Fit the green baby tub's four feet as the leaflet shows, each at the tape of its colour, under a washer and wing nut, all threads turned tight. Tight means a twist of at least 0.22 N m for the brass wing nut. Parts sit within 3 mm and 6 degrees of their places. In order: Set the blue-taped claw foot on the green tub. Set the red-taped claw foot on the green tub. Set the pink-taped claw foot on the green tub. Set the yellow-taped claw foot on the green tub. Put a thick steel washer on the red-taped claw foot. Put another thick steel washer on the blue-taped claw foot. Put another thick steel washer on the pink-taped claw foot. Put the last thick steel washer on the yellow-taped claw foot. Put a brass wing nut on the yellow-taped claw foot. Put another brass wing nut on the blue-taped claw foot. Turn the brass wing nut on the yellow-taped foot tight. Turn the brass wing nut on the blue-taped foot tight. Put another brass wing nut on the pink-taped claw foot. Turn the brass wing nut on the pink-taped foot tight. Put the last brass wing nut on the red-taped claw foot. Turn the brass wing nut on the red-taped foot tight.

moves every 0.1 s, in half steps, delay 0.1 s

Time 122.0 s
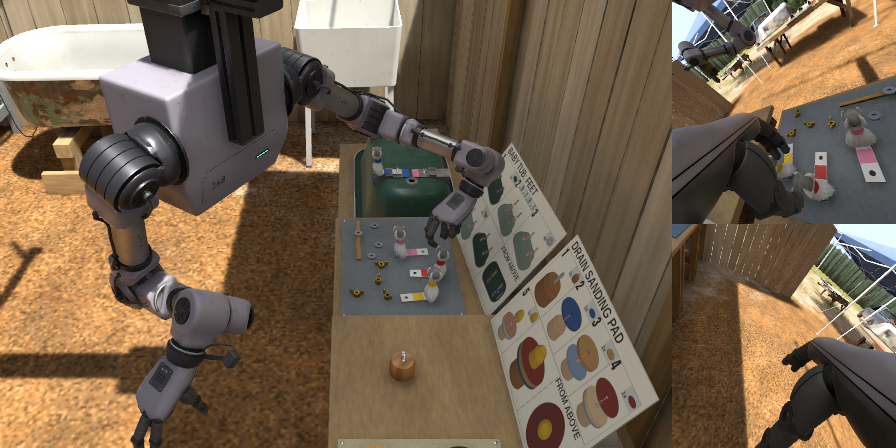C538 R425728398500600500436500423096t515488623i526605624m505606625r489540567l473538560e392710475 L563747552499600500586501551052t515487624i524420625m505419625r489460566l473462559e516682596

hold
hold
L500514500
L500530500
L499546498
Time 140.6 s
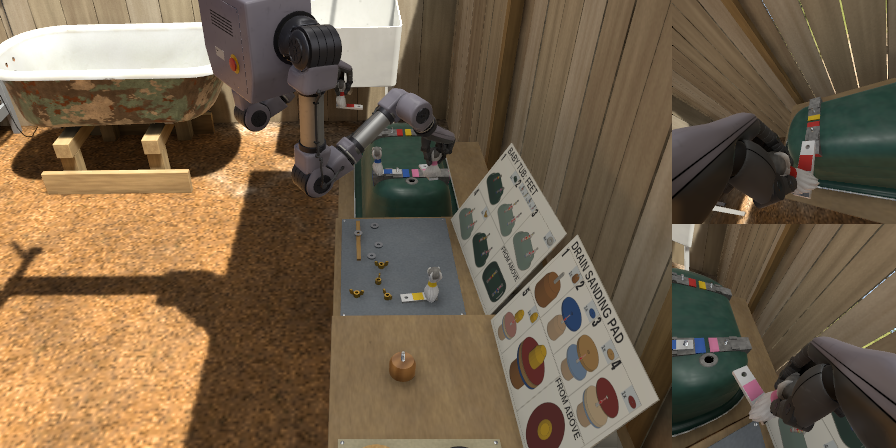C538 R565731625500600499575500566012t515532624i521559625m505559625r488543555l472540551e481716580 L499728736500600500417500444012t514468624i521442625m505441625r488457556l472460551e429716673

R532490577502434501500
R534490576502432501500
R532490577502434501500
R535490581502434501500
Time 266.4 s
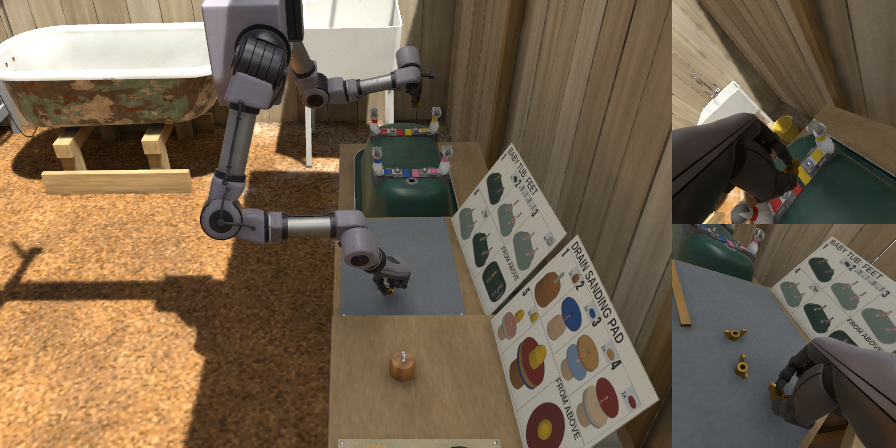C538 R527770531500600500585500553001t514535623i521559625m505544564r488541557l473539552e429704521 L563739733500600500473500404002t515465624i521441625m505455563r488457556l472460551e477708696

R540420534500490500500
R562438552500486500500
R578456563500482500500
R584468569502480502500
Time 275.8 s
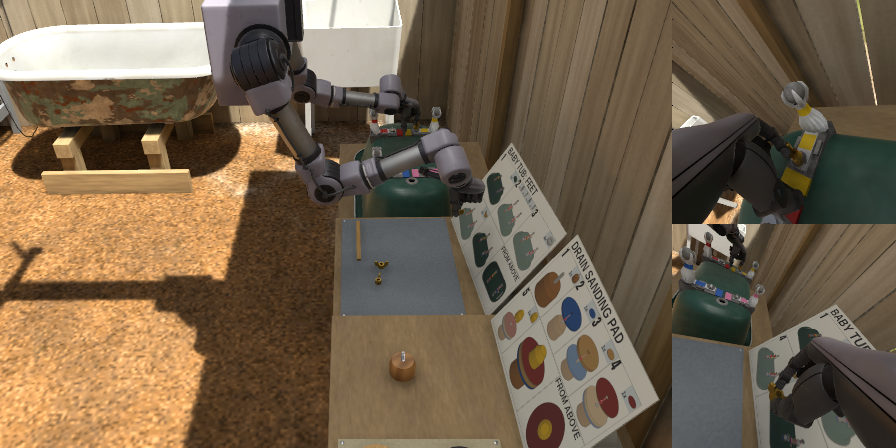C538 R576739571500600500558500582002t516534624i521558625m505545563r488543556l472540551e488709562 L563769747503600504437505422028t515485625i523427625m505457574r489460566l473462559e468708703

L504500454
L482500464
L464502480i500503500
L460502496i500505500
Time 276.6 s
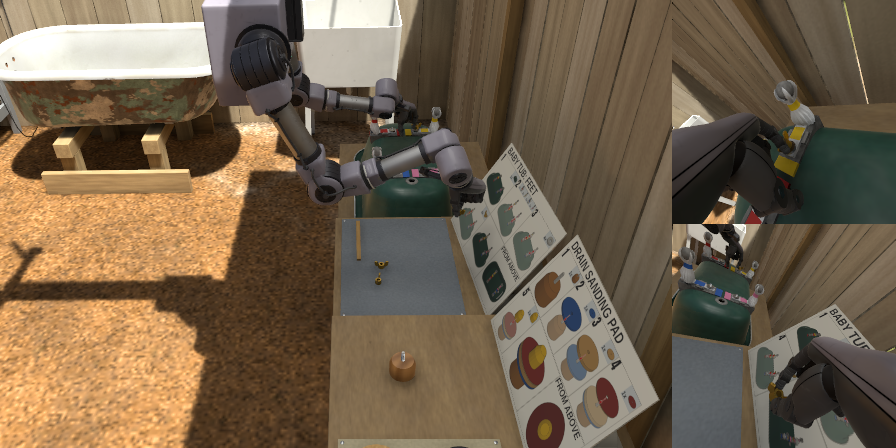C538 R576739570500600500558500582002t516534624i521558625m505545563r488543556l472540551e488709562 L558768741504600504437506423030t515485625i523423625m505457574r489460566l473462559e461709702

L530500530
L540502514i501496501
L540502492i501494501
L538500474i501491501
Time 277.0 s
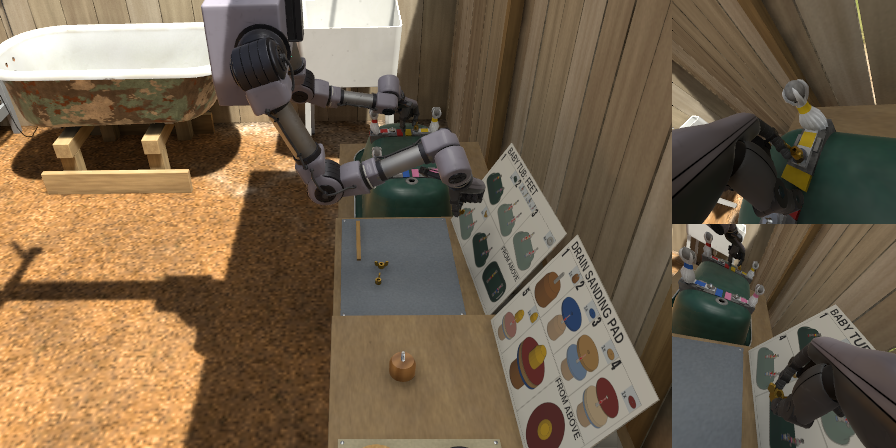C538 R576739571500600500558500582002t515534624i521558625m505545563r488543556l472540551e488709562 L561769747504600504437505422026t515485625i523430624m505457574r489460566l473462559e467707704

L524498456i501493501
L502500454
L478502466
L464502480
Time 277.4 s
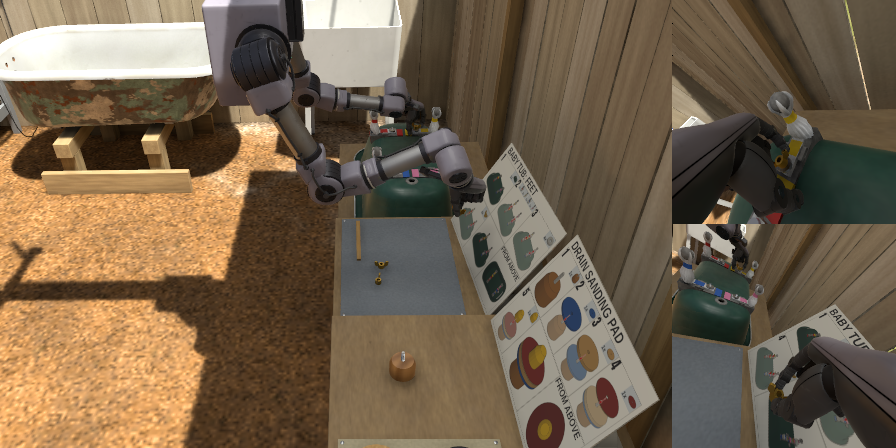C538 R576739570500600500558500582002t515534624i521558625m505545563r488543556l472540551e488709562 L566769740504600504437506422032t515485625i524418626m505457574r489460566l473462559e470709699

L460502500i500505500
L462502518i500507500
L476502536i500508499
L492500544
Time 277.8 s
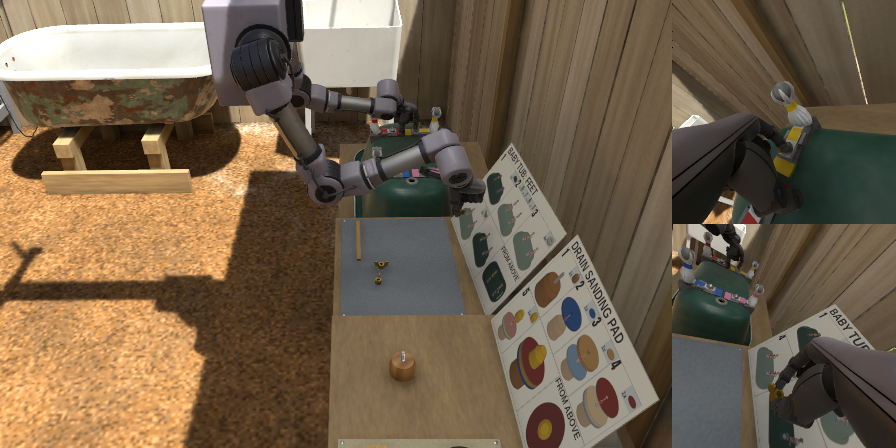C538 R576739570500600500558500582002t515534624i521558625m505545563r488543556l472540551e488709562 L559769739504600504437506423032t515485625i524419626m505457574r489460566l473462559e462709700

L516500540i500502499
L532500530i500499500
L540502510i501496501
L542500492i501493501
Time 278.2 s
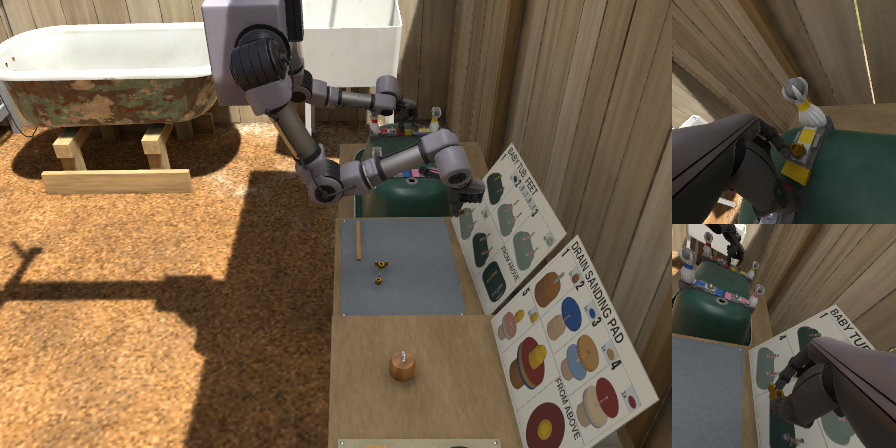C538 R576739570500600500558500582002t515534624i521558625m505545563r488543556l472540551e488709562 L560769746504600504437506423027t515485625i523430624m505457574r489460566l473462559e465707704

L534498470i501491501
L524500454
L498500456i500497500
L478500468i500501500
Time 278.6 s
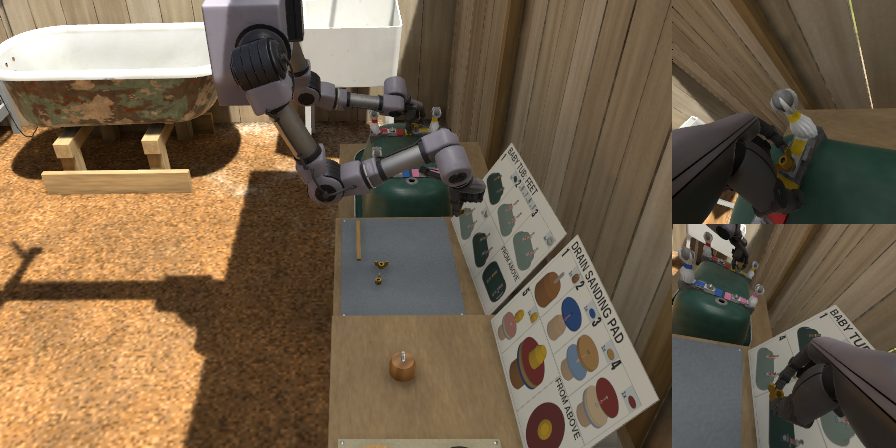C538 R576739571500600500558500582002t515534624i521558625m505545563r488543556l472540551e488709562 L566769742504600504437506422032t515485625i524419626m505457574r489460566l473462559e470709700

L468502484i500503500
L472502498i500505500
L482500504i500507500
Li499508500
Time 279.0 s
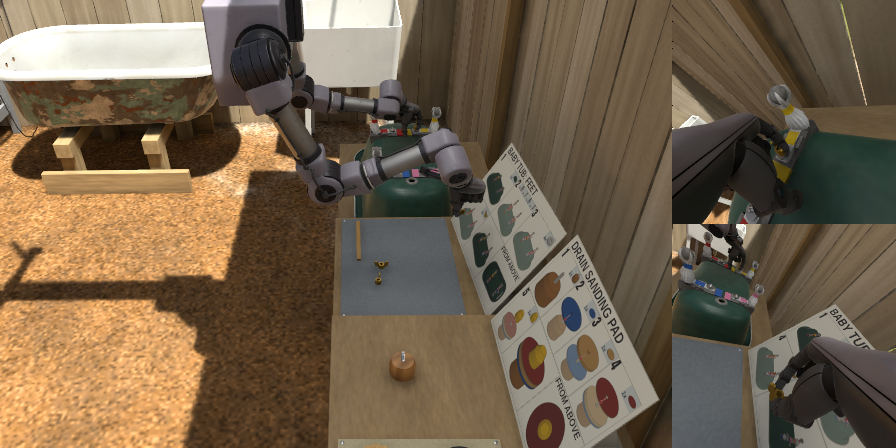C538 R576739570500600500558500582002t515534624i521558625m505545563r488543556l472540551e488709562 L561769738504600504437506422033t515485625i524416626m505457574r489460566l473462559e464710699

L496502500i499508500
hold
hold
L494500506
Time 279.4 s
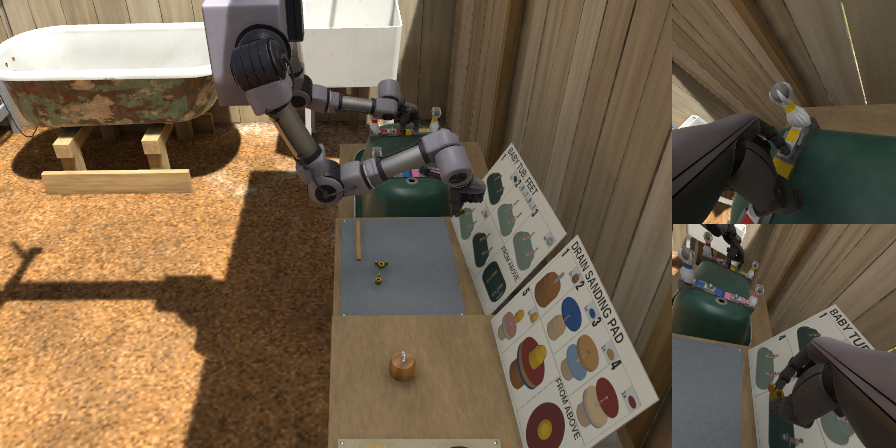C538 R576739570500600500558500582002t515534624i521558625m505545563r488543556l472540551e488709562 L560769738504600504437506422029t515485625i523424626m505457574r489460566l473462559e463710699

L488498510i500498500
L484500520
L486500530i500497500
L498500536
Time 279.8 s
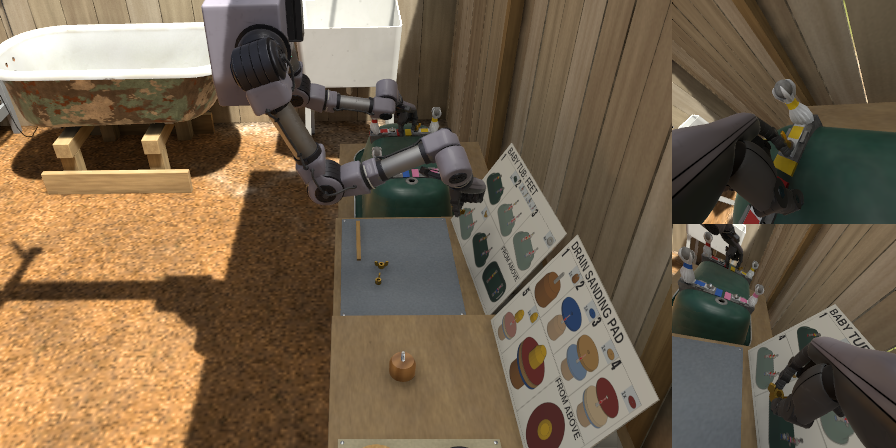C538 R576739570500600500558500582002t515534624i521558625m505545563r488543556l472540551e488709562 L558769740504600504437505423029t515485625i523425626m505457574r489460566l473462559e462709701

L512500536i500497500
L526500526
L534500516i501495500
L536500498i501494500
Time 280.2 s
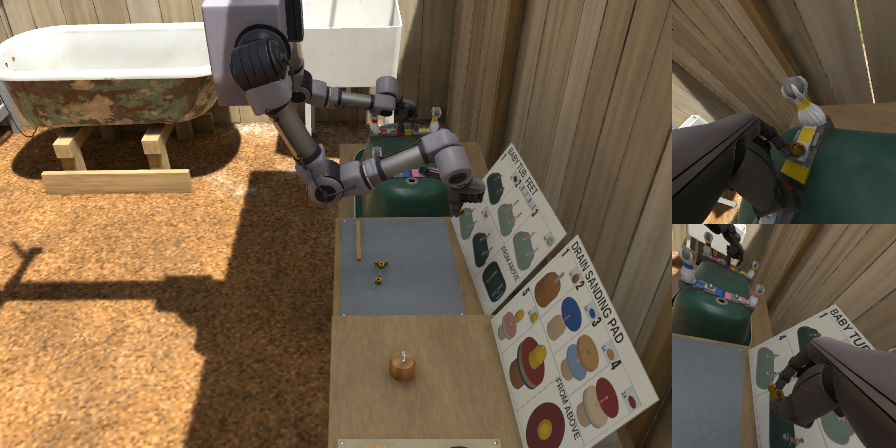C538 R576739570500600500558500582002t515534624i521558625m505545563r488543556l472540551e488709562 L560769746504600504437505422028t515485625i523426625m505457574r489460566l473462559e464708704

L536498482i501494500
L524498474
Rt502514495 L514498470
L502500476
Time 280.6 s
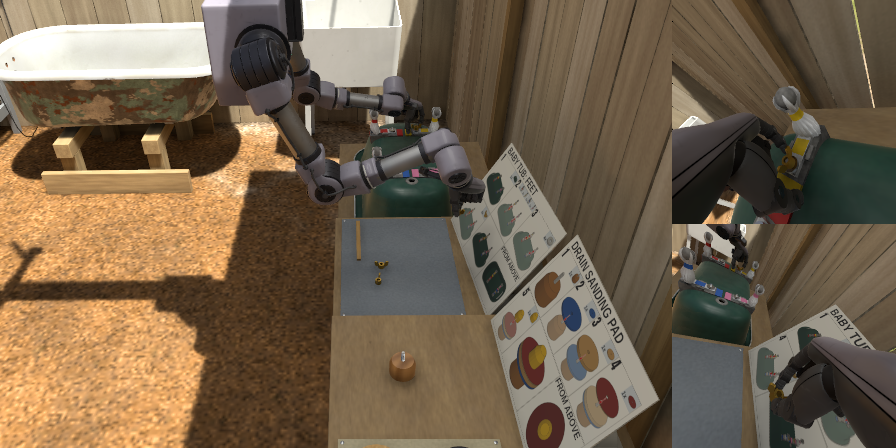C538 R576739571500600500558500582002t515534624i521558625m505545563r488543556l472540551e488709562 L565769744504600504437505422032t515485625i524419625m505457574r489460566l473462559e471708701

L496502482i500503500
L500500488i500505500
L506498492i500507500
L502498490i499508500
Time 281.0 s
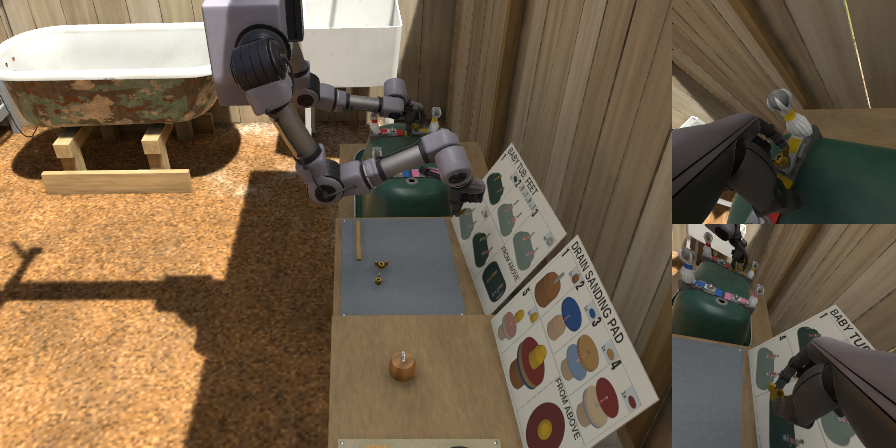C538 R576739571500600500558500582002t514535624i521558625m505545563r488543556l472540551e488709562 L565769741504600504437506422033t515485625i524416626m505457574r489460566l473462559e470709699

L492500484i499508500
L480502482i499508500
L474502484i499509500
L470502488i499511499
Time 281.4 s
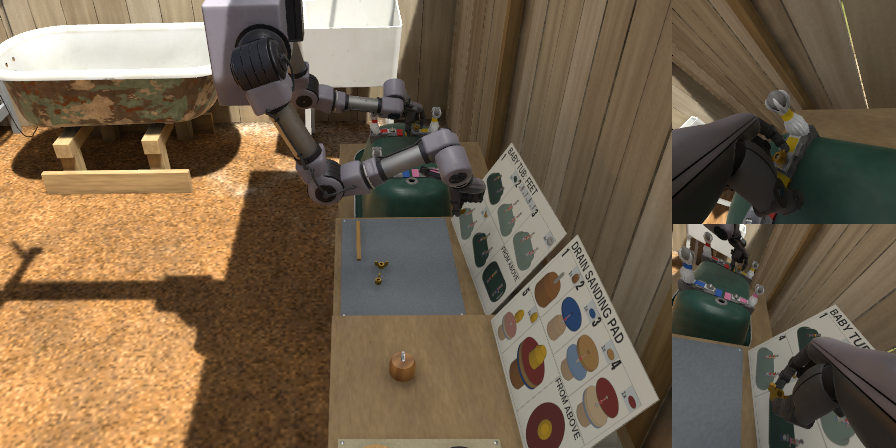C538 R576739571500600500558500582002t514535624i521558625m505545563r488543556l472540551e488709562 L564769739504600504437506422033t515485625i524417626m505457574r489460566l473462559e468710698

L466504494i499514499
L466504500i499517498
L466504504i498521498
L466504508i498523498
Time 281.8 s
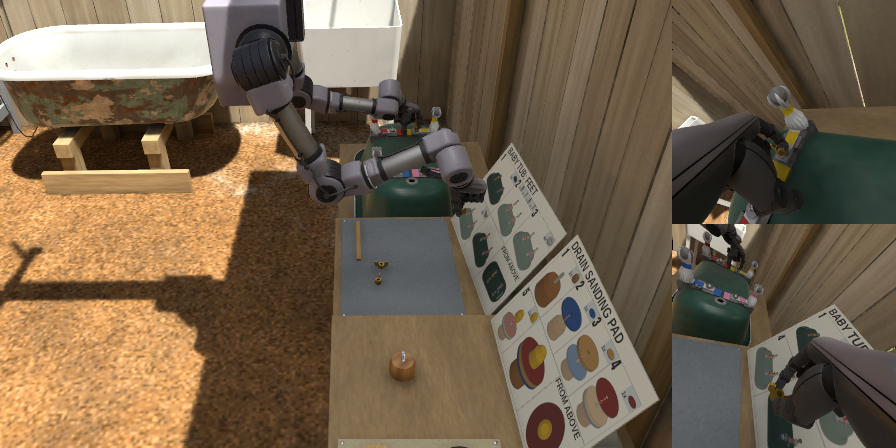C538 R577738570500600500558500581002t514535624i521558625m505545563r488543556l472540551e488709562 L561768737505600504436506423036t515485625i524411626m505457574r489460566l473462559e463710699

L468504510i498526497
Li498528496
Li497530495
Rt504512496 L472506508i497531495
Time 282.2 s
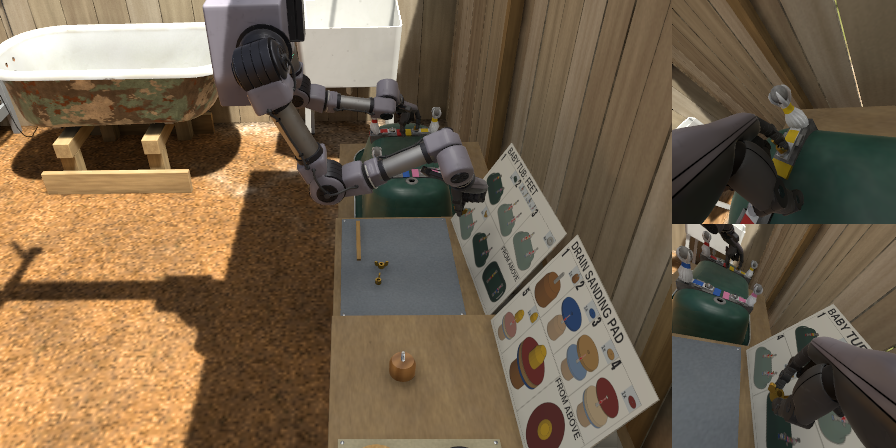C538 R577738570501600500558500581002t514535624i521558625m505545563r488543556l472540551e488709562 L560768737505600503435506424036t515485625i524412626m505457574r489460566l473462559e461710700

Li497533494
Li497534493
L474504508i497535493
L486504508i497535492
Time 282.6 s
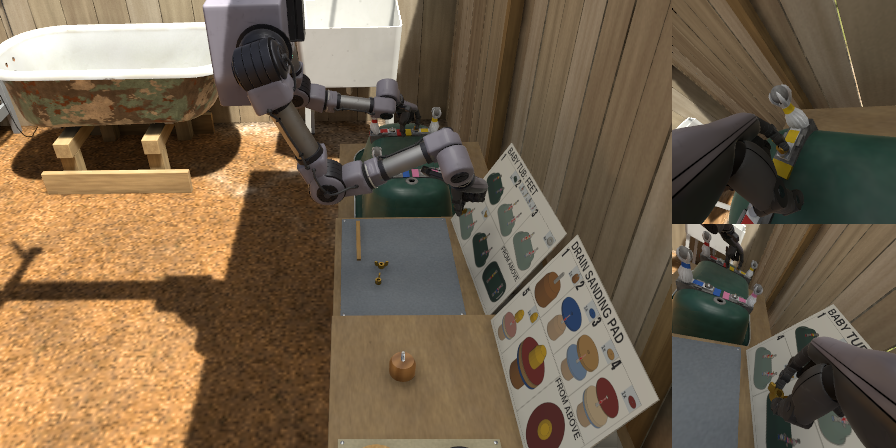C538 R577738570501600500558500582002t516534624i521558625m505545563r488543556l472540551e488709562 L560768738506600503435506424034t515485625i524414626m505457574r489460566l473462559e461710700

L498504508i497535492
L508502506i497533491
L512496504
L512484502i499508498
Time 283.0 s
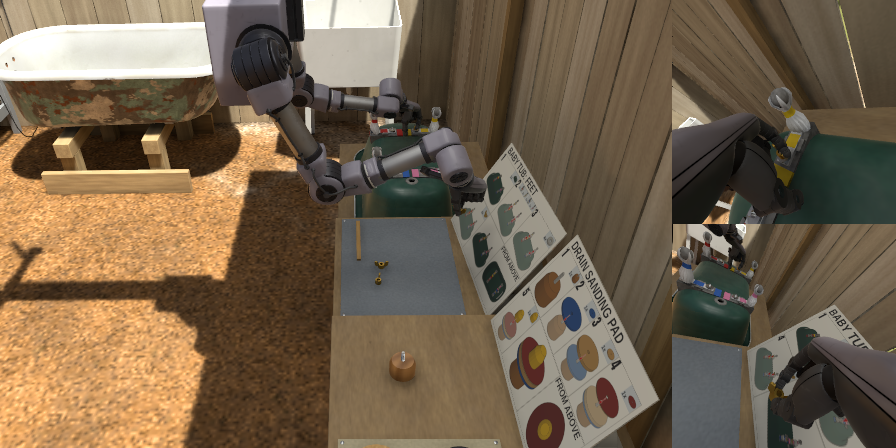C538 R577739571500600500558500582002t516534624i521558625m505545563r488543556l472540551e488709562 L563768739504600504436506423023t515485625i522436623m505457574r489460566l473462559e465709699

L520458502i502480507
L514430500i502474508
L502410496i502479505
L496402488i501490501
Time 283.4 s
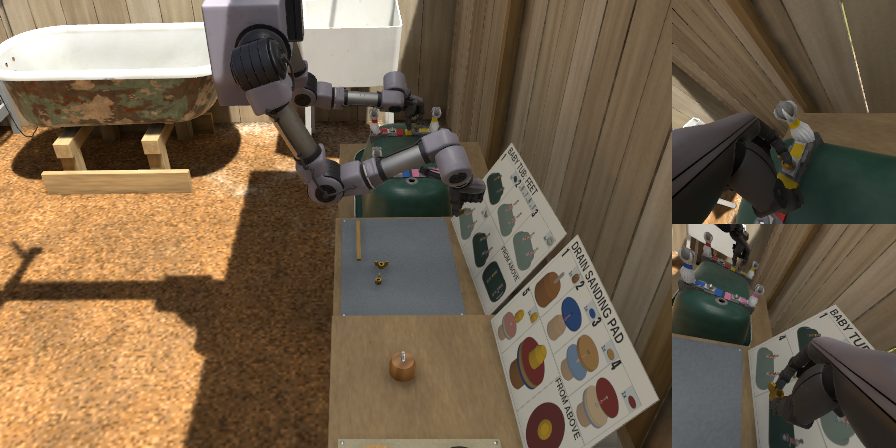C538 R576739570500600500558500582002t516534624i521558625m505545563r488543556l472540551e488709562 L565760739504600504437506422025t515485625i522433625m505457574r489460566l473462559e467709701

L496408468498500502500
L492438436
L485468408496500502500
L479488392496500504500
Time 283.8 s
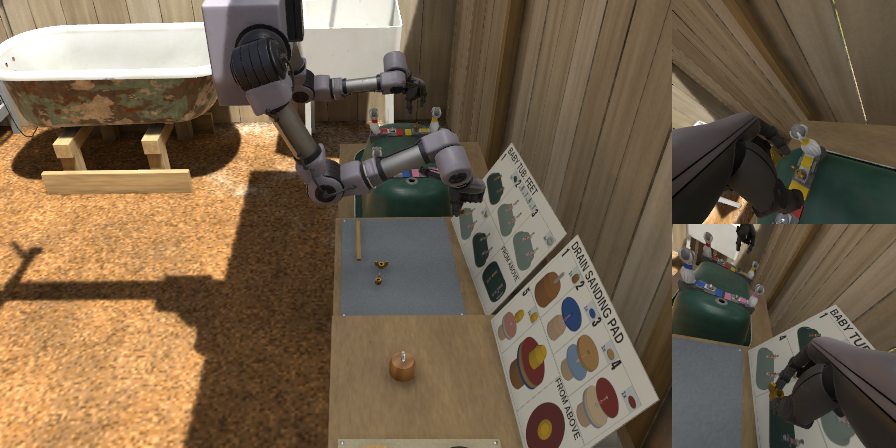C538 R576739571500600500558500582002t516534624i521558625m505545563r488543556l472540551e488709562 L564743733504600504437505422030t515485625i523423626m505457574r489460566l473462559e466708702

L481492392
L483494390498500504500
Rt502513496 L483494394
L483494404496500504500
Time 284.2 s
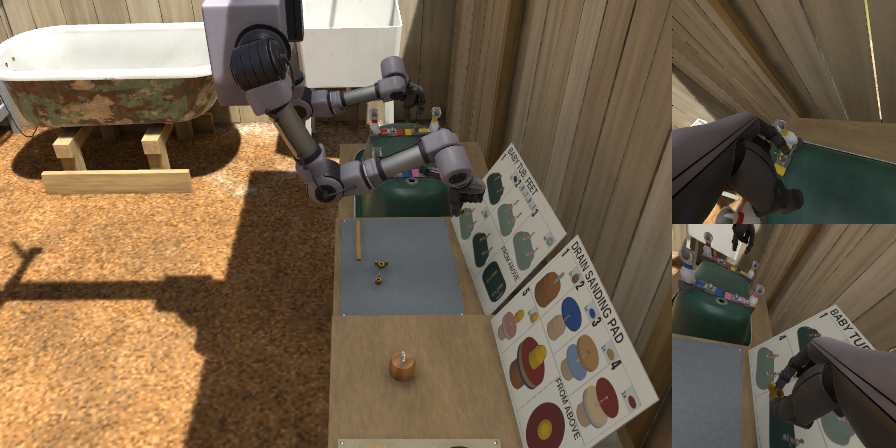C538 R576739570500600500558500582002t516534624i521558625m505545563r488543556l472540551e488709562 L560740710502600502437503422030t515485625i523423626m505457574r489460566l473462559e465714681

L485496420
L490498444
L494498464
L498498484
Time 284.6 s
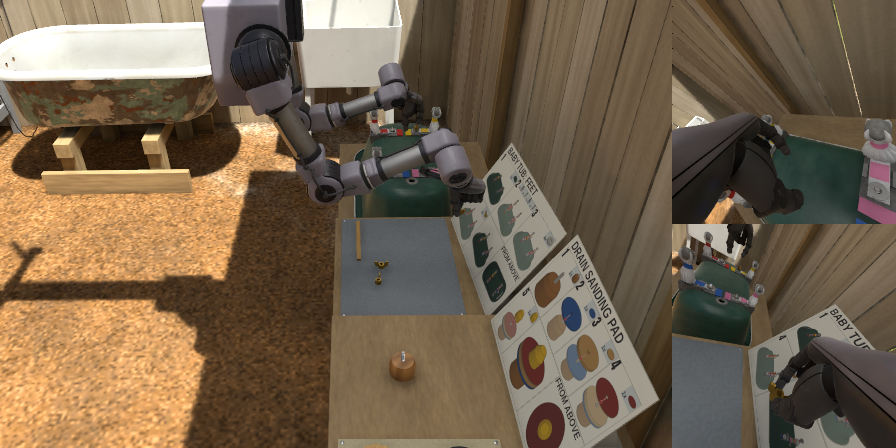C538 R576739570500600500558500582002t515534624i521558625m505545563r488543556l472540551e488709562 L556739693500600501437501422030t515485625i523423626m505457574r489460566l473462559e464715661

hold
L500500500
hold
B499500502
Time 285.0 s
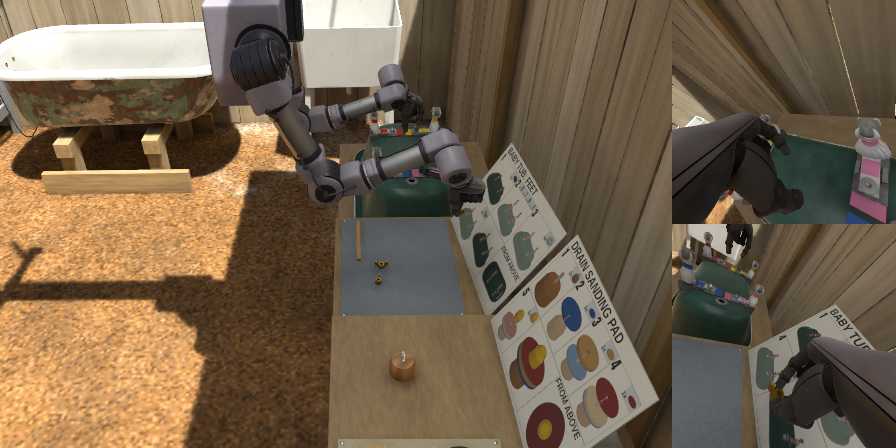C538 R576739570500600500558500582002t515534624i521558625m505545563r488543556l472540551e488709562 L556739691500600500437500422030t515485625i523423626m505457574r489460566l473462559e464715659

B495502510
B488506523
B481510538
B474514550
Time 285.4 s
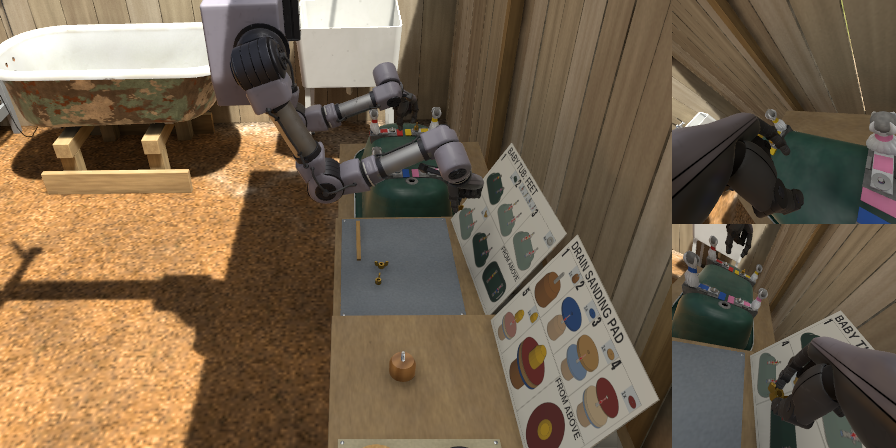C538 R575739577500600500554500584002t515534624i521558625m505545563r488543556l472540551e487709564 L550739697500600500441500420030t515485625i523423626m505457574r489460566l473462559e460715660

B468516561
B464518569
B462519575
B460519579
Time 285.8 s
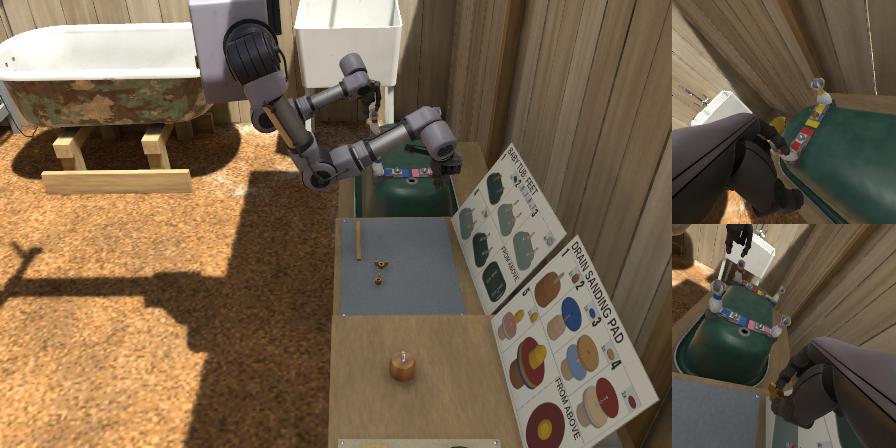C538 R565739608500600500538500592002t515534624i521558625m505545563r488543556l472540551e482709578 L519739722500600500456500410030t515485625i523423626m505457574r489460566l473462559e440715668

B460519577
B461518575
B465517568
B469515560
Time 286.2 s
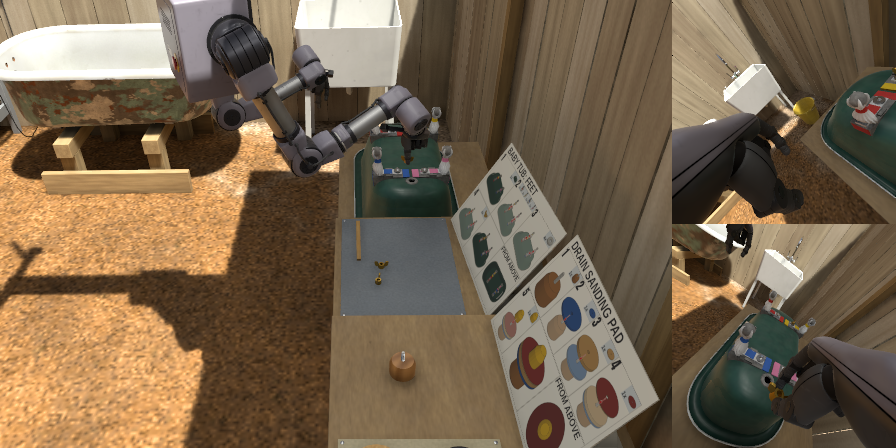C538 R546739642500600500517500599002t515534624i521558625m505545563r488543556l472540551e472709595 L476739743500600500477500403030t515485625i523423626m505457574r489460566l473462559e410715673

B475513549
B480510539
B488507525
hold
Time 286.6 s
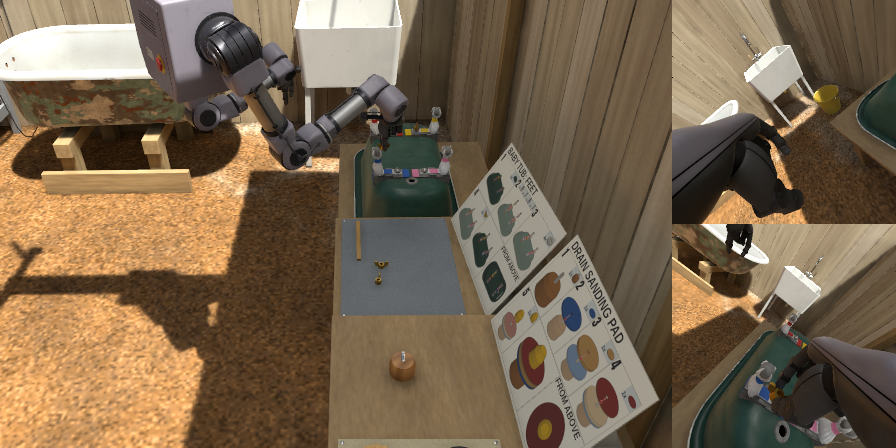C538 R531739661500600500503500600002t515534624i521558625m505545563r488543556l472540551e463709604 L448739751500600500490500400030t515485625i523423626m505457574r489460566l473462559e390715673

hold
hold
hold
hold
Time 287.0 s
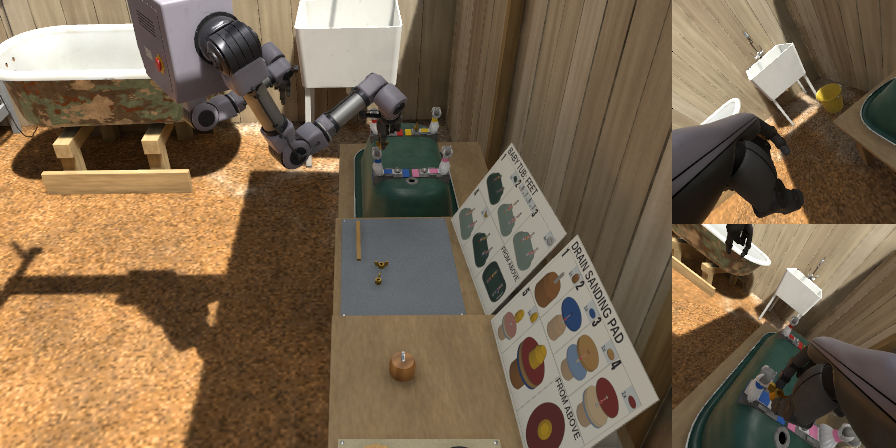C538 R531739662500600500503500600002t515534624i521558625m505545563r488543556l472540551e462709605 L447739751500600500491500400030t515485625i523423626m505457574r489460566l473462559e388715673

hold
hold
hold
R514502512
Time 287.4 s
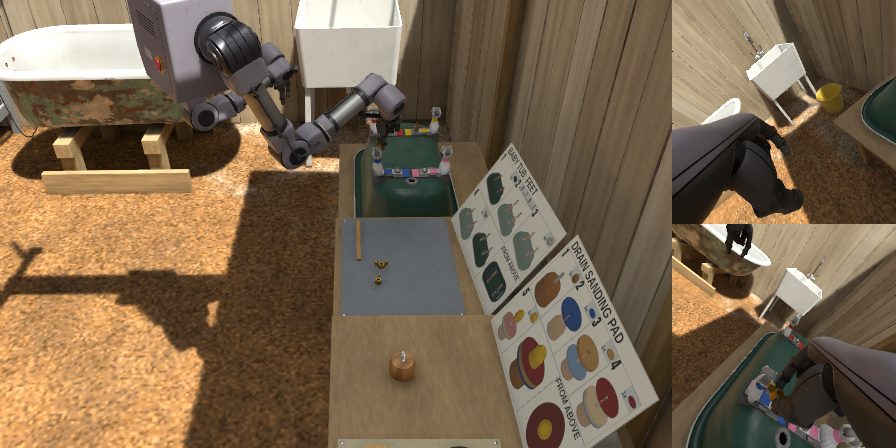C538 R531739662500600500503500600002t515534624i521558625m505545563r488543556l472540551e462709605 L447739751500600500491500400030t515485625i523423626m505457574r489460566l473462559e388715673

R531506525
R553512543
R562520551501498498500
R554546545
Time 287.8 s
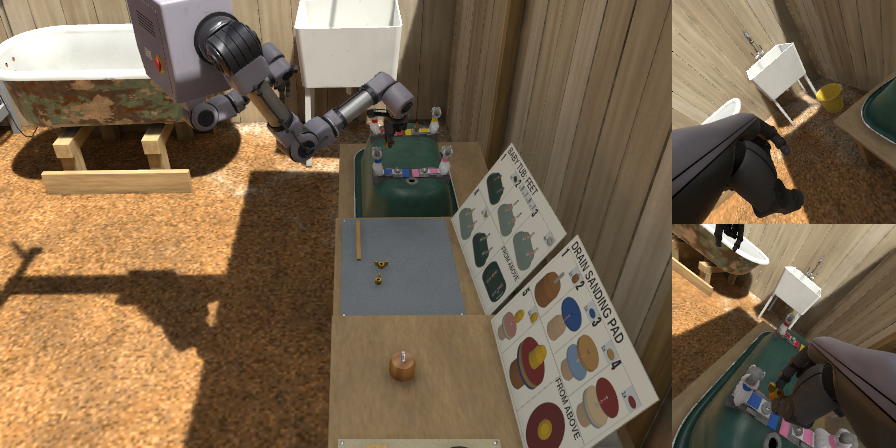C538 R538741668500600500502500600002t515534624i521558625m505545563r488543556l472540551e468706609 L447739751500600500491500400030t515485625i523423626m505457574r489460566l473462559e388715673

R537574532
R519588515
R505580503
R500562500
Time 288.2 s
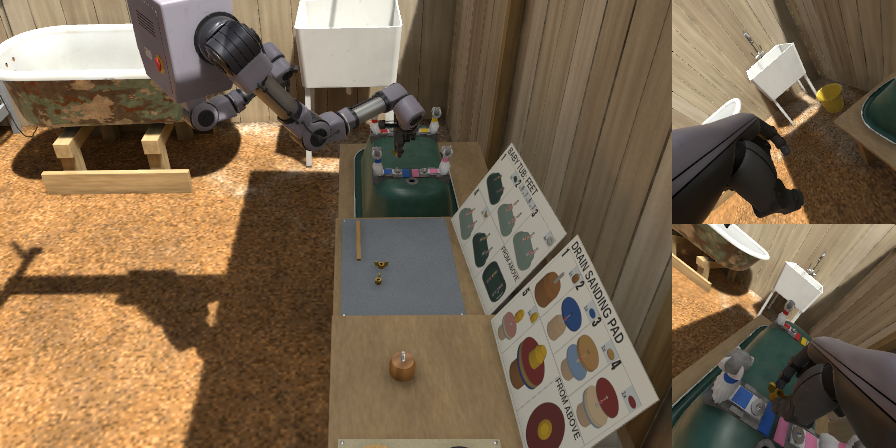C538 R545755674500600500501500600002t515534624i521558625m505545563r488543556l472540551e476700614 L447739751500600500491500400030t515485625i523423626m505457574r489460566l473462559e388715672

R498546499
R500522500
R500508500
hold
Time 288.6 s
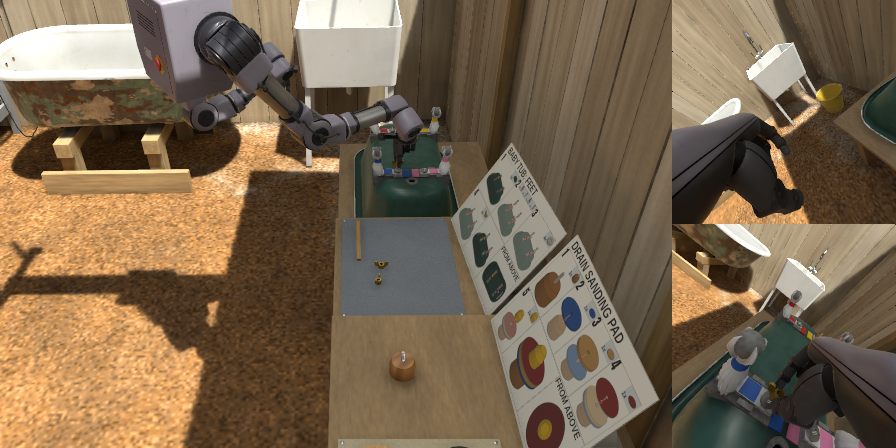C538 R545763673501600501502499600002t515534624i521558625m505545563r488543556l472540551e477699614 L447739751500600500491500400030t515485625i523423626m505457574r489460566l473462559e388715673

hold
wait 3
R500508500
R500516500
R500518500
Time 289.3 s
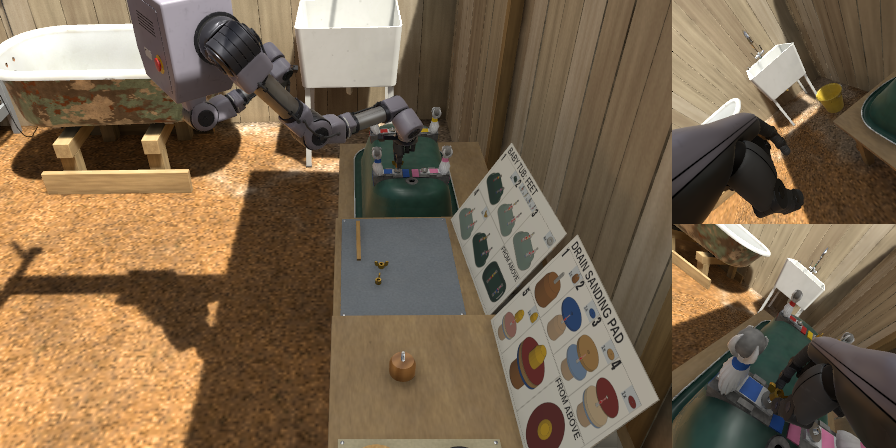C538 R545764674501600501502499600002t515534624i521558625m505545563r488543556l472540551e477699614 L447739751500600500491500400030t515485625i523423626m505457574r489460566l473462559e388715673

R500514500
hold
hold
hold
R500502500500510500500
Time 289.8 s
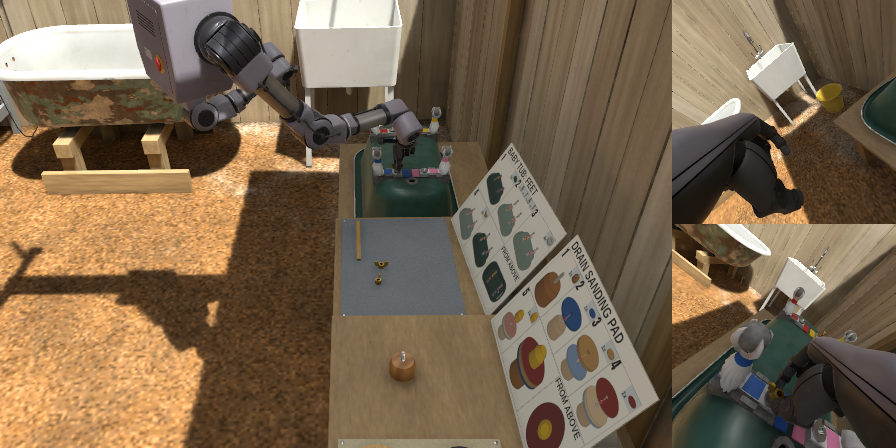C538 R545767674501600501502499600002t515534624i521558625m505545563r488543556l472540551e478699614 L447739751500600500491500400030t515485625i523423626m505457574r489460566l473462559e388715673

R500502500500520500500
R498502499500530500500
R500502500500534500500
R498502499500536500500
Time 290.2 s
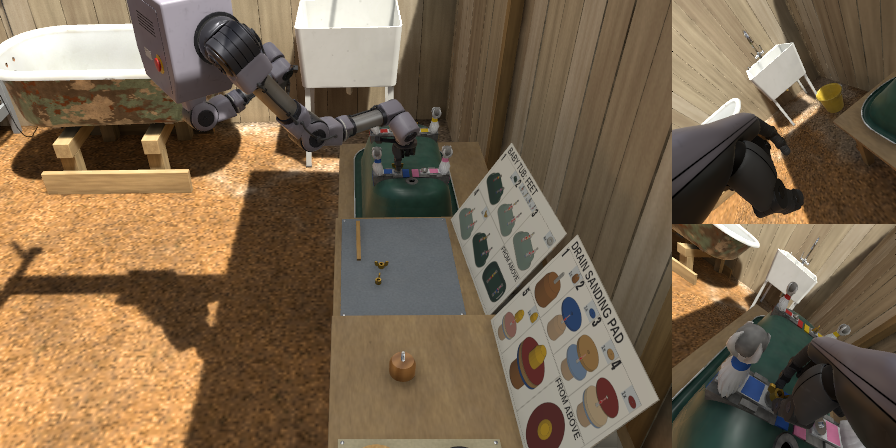C538 R545767674500600501514499599002t514534624i521558625m505545563r488543556l472540551e474701613 L447739751500600500491500400030t515485625i523423626m505457574r489460566l473462559e388715673

R501502498500534500500
R500502500501528498500
R500502500501520498500
hold
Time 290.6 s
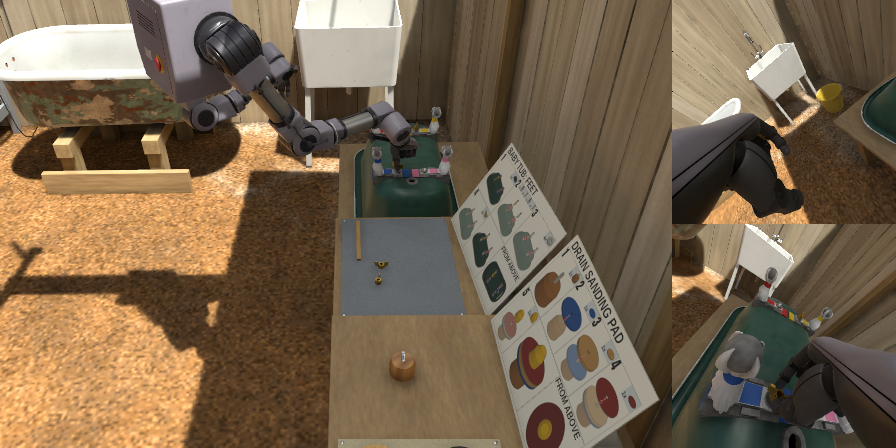C538 R545767673501600501536499593002t514534624i521558625m505545563r488543556l472540551e468704613 L446739751500600500491500400030t515485625i523423626m505457574r489460566l473462559e388715673

R500500500500504500500
hold
R500502500
Rt504510497i499491496
Rt501503499i500497499
Rt500499500i500501500
hold
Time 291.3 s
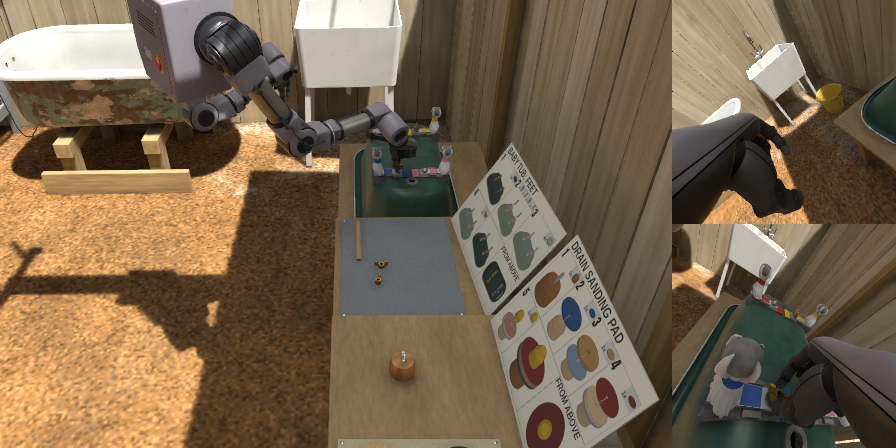C538 R545767673501600501540499592004t514533624i522559625m505545563r488543556l472540551e467705613 L447739751500600500491500400030t515485625i523423626m505457574r489460566l473462559e388715673

Rt500499500i500501500
Ri500501500
Rt500497500i500503500
Rt501493500i501508500m500499503r500499503l500499502
Rt501489500i501511500m500499507r500499505l500499504
Rt501488500i501512500m500498507r500499505l500499504
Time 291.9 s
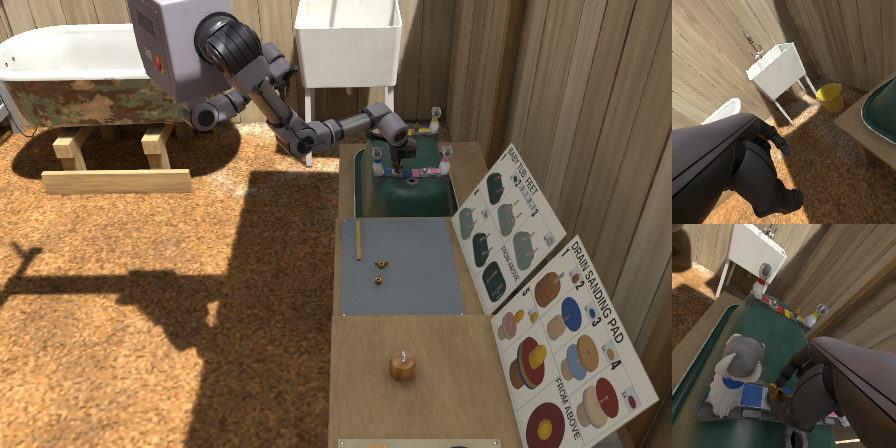C538 R545767673501600501540499591011t514528624i522565625m505544565r488542557l472540552e467705613 L447739751500600500491500400030t515485625i523423626m505457574r489460566l473462559e388715673

Rt501489500i501511500m500500506r500499505l500499505
Rm500500505r500499505l500499504
Rr500499504l500499504
Rr500499503l500499502
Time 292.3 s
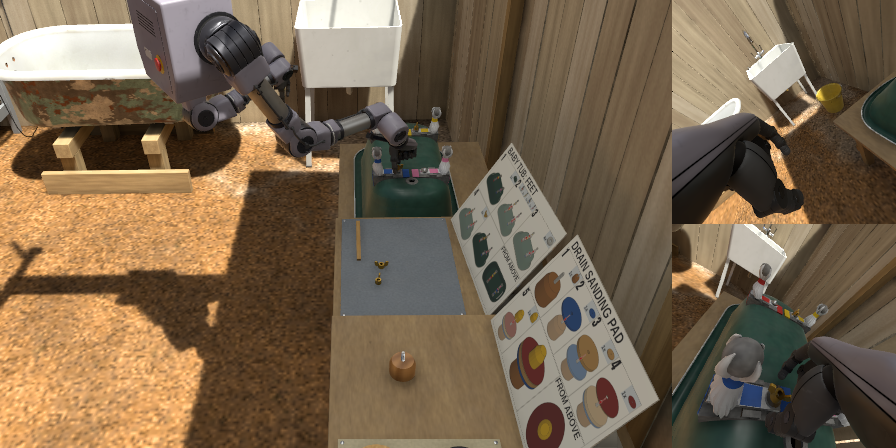C538 R545767673501600501540499591029t515516624i523577625m505543573r489541564l473538558e467705613 L447739751500600500491500400030t515485625i523423626m505457574r489460566l473462559e388715673

hold
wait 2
R498494484
R498488470
R505492470
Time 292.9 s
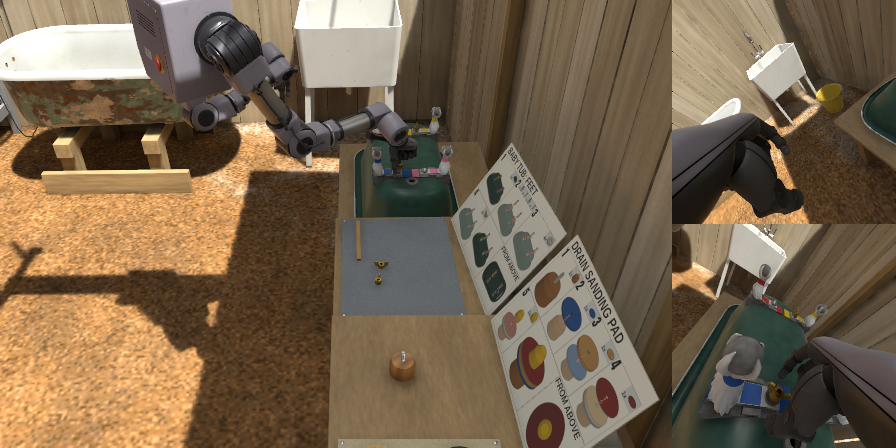C538 R545766672501600501540498591030t515515624i523578625m505543574r489540566l473538559e466705613 L447739751500600500491500400030t515485625i523423626m505457574r489460566l473462559e388715673

R515498481
R518500483
R513500473
R499500466
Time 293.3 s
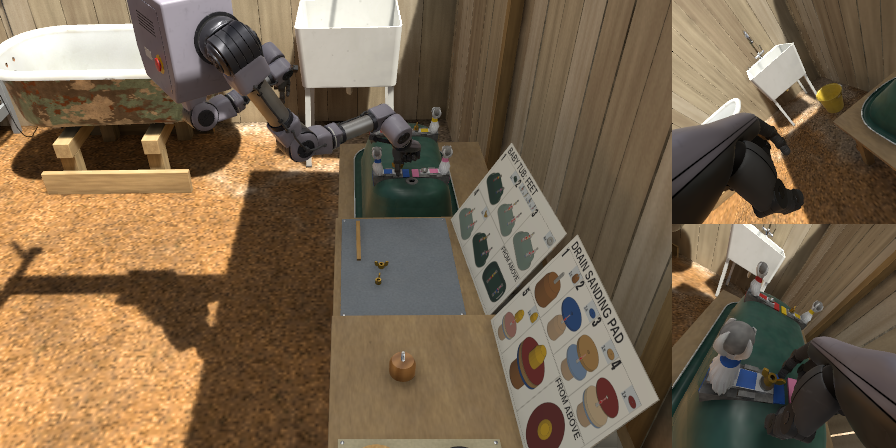C538 R547765667501600501540499591030t515515624i523578625m505543574r489540566l473538559e468706609 L447739751500600500491500400030t515485625i523423626m505457574r489460566l473462559e388715673

R483502465
R467502473i500496500
R459502490
R459502511499500502500i499493500
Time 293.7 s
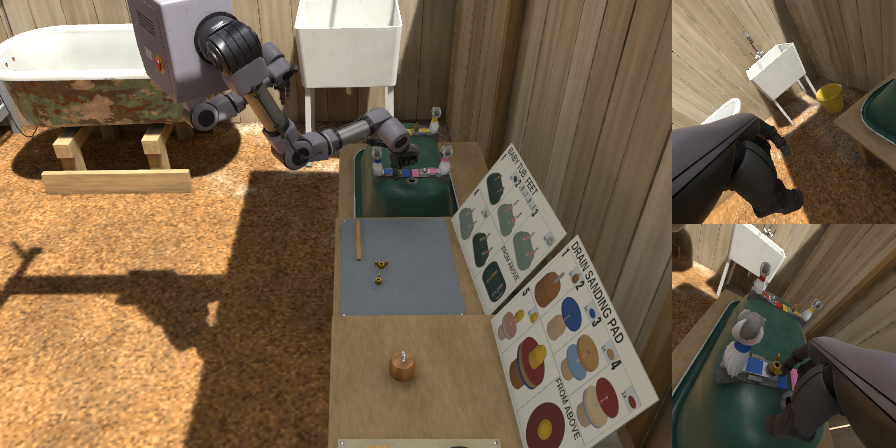C538 R544765661501600501541498591032t515515624i524582625m505543574r489540566l473538559e464709604 L447739751500600500491500400030t515485625i523423626m505457574r489460566l473462559e388715673

R468502529
R485502541i500497500
R505502544i500500501
R525502535i500503501
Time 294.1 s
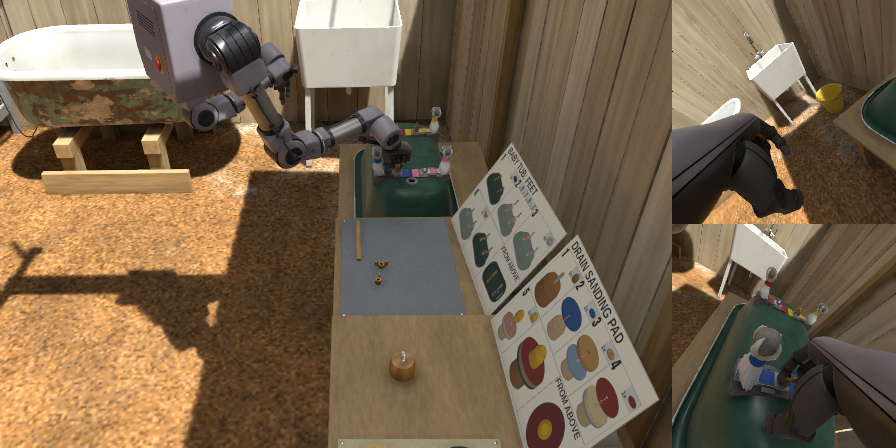C538 R539765666501600501541499591027t515515624i523572625m505543574r489540566l473538559e459709607 L447739751500600500491500400030t515485625i523423626m505457574r489460566l473462559e388715673

R537500520i501506501
R542498499i501508501
R542498477i501507500
R526498464i501505500
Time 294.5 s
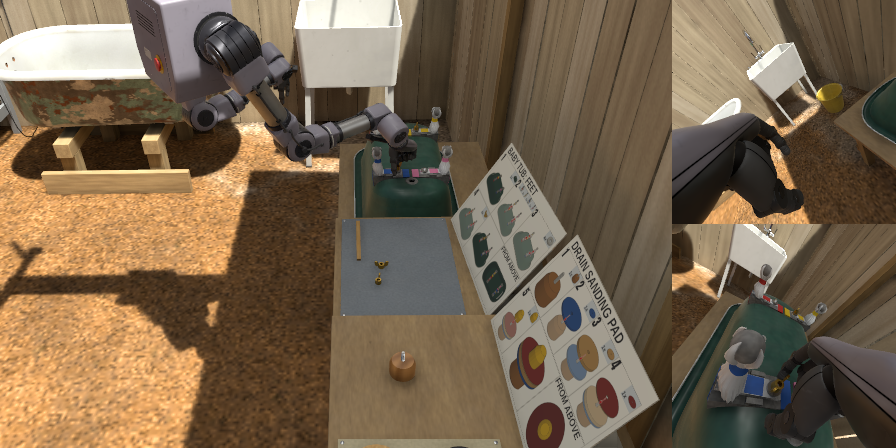C538 R545766669500600501540499592030t515515624i523577626m505543574r489540566l473538559e466706610 L446739751500600500491500400030t515485625i523423626m505457574r489460566l473462559e388715673

R506500458
R483500465i500498500
R467502473i500495500
R459502492i499493500
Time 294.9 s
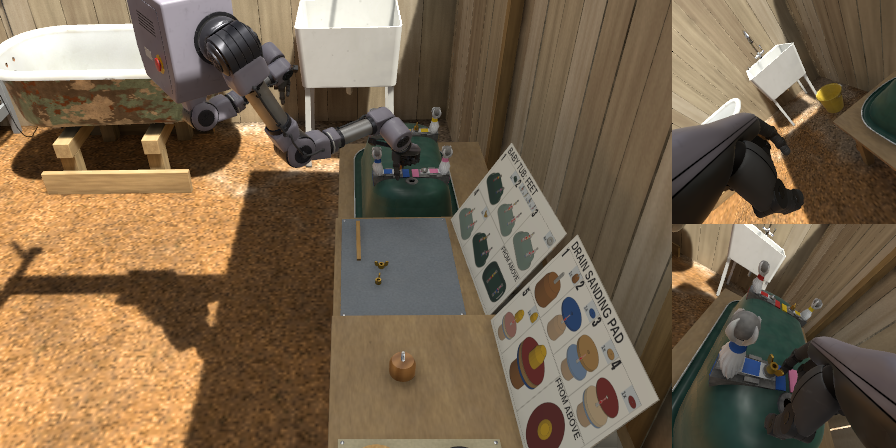C538 R545765662501600501541499591034t515515624i524585626m505543574r489540566l473538559e466708605 L447739751500600500491500400030t515485625i523423626m505457574r489460566l473462559e388715673

R458502513i499491499
R469502532i499492499
R486504543
R509502544
